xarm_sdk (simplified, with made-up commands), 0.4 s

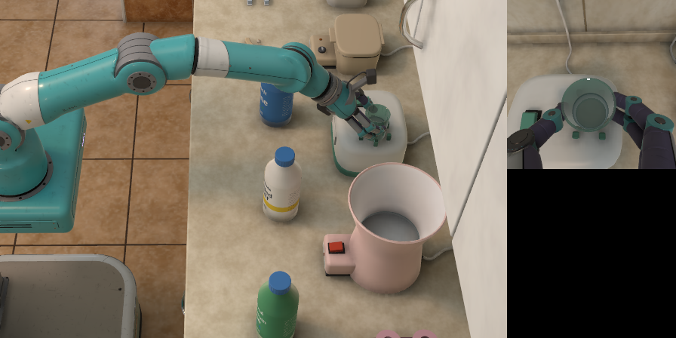R 760 38 128, 74 4 -67, 6 -100 0, 39, tips 0 -29 122, 10 25 123, -10 24 123. Camera 471 -1030 1343, 3 62 -79, 100 -2 3
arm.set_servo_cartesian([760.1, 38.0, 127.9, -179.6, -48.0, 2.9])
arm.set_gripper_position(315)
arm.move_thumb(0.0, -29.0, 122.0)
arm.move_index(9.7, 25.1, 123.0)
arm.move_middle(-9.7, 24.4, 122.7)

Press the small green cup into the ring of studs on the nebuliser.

arm.set_servo_cartesian([760.2, 37.5, 126.7, -179.7, -47.9, 3.0])
arm.set_gripper_position(196)
arm.move_thumb(0.0, -19.0, 120.0)
arm.move_index(9.7, 18.1, 122.0)
arm.move_middle(-9.7, 17.4, 121.7)
